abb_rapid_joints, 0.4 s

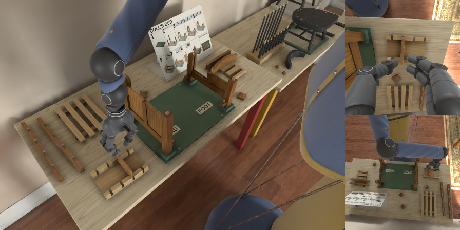R joints 85 4 -115 91 -61 -8 111, 679 164 937, 4 7 -100, 42 90 8, 21, tips 0 -22 176, 15 21 178, -15 21 178. Torso joints 945. Base. Camera 316 529 1694, 26 -59 -77, -91 -42 2
MoveAbsJ [84.6,4.3,-115.0,90.7,-60.6,-7.7,110.8], vmax, fine, tool0;
g_MoveTo 20.7;
Set_thumb [0.0,-22.3,176.3];
Set_index [15.2,21.0,177.7];
Set_middle [-15.2,20.8,178.0];
Set_torso [944.7];
Set_base [0.0,0.0,0.0];

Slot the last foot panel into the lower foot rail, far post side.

MoveAbsJ [80.4,2.4,-117.5,85.5,-56.8,-9.8,107.8], vmax, fine, tool0;
g_MoveTo 20.8;
Set_thumb [0.0,-21.9,176.3];
Set_index [15.2,20.5,177.6];
Set_middle [-15.2,20.4,177.9];
Set_base [0.0,0.1,0.0];
